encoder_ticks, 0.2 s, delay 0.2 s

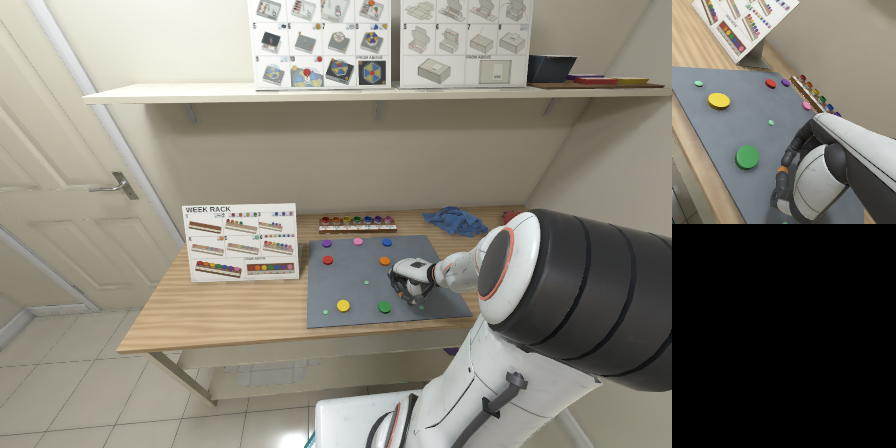R joints 34 3 138 54 39 -121, 463 -121 43, 0 0 -100, 92 39 0, 2, tips 24 48 155, 26 81 157, 9 62 96, -14 58 85, -30 58 77. Torso joints 458. Base. Camera 25 149 736, 78 -7 -63, -9 -100 0
2431,2085,3618,2666,2495,675,2,24,48,155,26,81,157,9,62,96,-14,58,85,-30,58,77,458,0,0,2048

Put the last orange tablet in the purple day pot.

2343,2177,3475,2668,2397,890,1,24,52,153,26,78,156,9,62,97,-14,59,86,-30,58,76,458,0,0,2048
